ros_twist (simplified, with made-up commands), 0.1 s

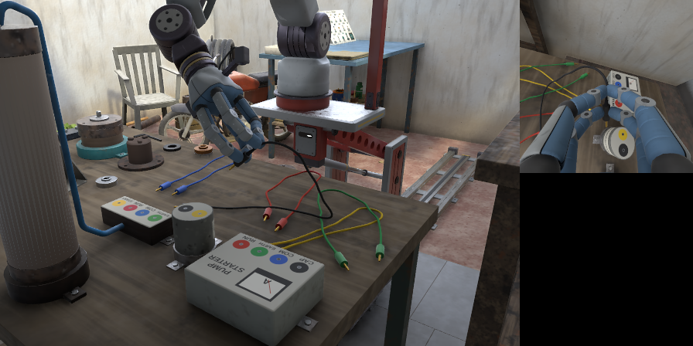R 898 289 173, 18 76 -62, 93 7 35, 0, tips 18 -3 147, 18 6 147, -18 10 145, -18 -11 145. Camera 1405 703 395, -73 -57 -38, -61 80 -1

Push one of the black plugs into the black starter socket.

twist: {linear: {x: 0.058, y: 0.133, z: -0.004}, angular: {x: 0.60, y: 0.12, z: -0.40}}
gripper: {position: 0.000}
thumb: {thumb_x: 0.000, thumb_y: 0.000, thumb_z: 0.000}
index: {index_x: 0.000, index_y: 0.000, index_z: 0.000}
middle: {middle_x: 0.000, middle_y: 0.000, middle_z: 0.000}
ring: {ring_x: 0.000, ring_y: 0.000, ring_z: 0.000}
